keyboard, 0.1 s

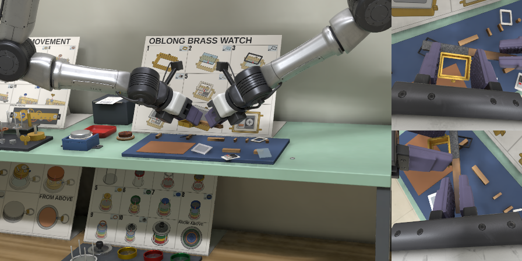R 28 394 1626, -54 58 61, 74 -1 67, 11. L -36 395 1668, 61 59 53, 65 0 -76, 45. Base. Camera 1331, -1 25 97, 100 5 0

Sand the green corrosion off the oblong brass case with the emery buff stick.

R> d10 s11 x11 L> x10
